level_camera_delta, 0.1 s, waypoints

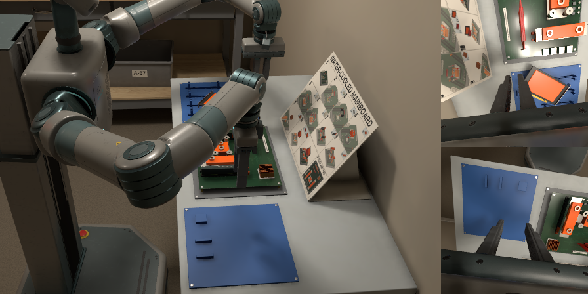R 79 835 958, 0 100 0, -10 0 100, 49. L 158 854 1424, 0 100 0, -99 0 -13, 16. Base. Camera 1863, 2 61 79, 100 -4 0

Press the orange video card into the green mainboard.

R500500501500500501500 L470521521497463496540 B500500500
